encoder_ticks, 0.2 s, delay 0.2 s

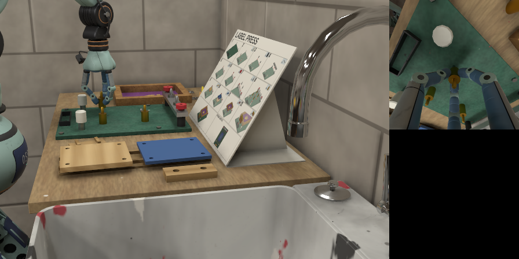R joints -32 13 134 -11 27 31, 271 182 59, 0 -1 -100, 98 18 0, 17, tips 0 -15 146, 14 8 146, -14 9 146. Torso joints 268. Base. Camera 266 -1184 391, 20 93 -30, 98 -21 1
1678,2192,3571,1928,2354,2402,17,0,-15,146,14,8,146,-14,9,146,268,0,0,2048

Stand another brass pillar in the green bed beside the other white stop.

1680,2197,3566,1940,2360,2390,2,0,-5,141,2,1,139,-1,1,139,268,0,0,2048
